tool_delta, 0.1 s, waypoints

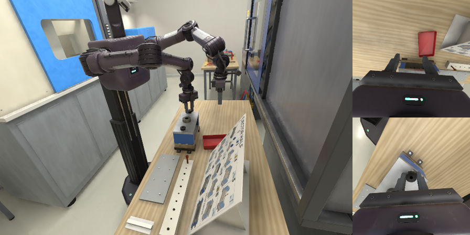R 34 478 931, 0 100 0, 86 0 51, 29. L 204 386 849, 0 100 0, -24 0 -97, 62. Base. Camera 624, -5 49 87, 99 10 0

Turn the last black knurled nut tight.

R500500500500499578493 L501500499500501500500 B500500500
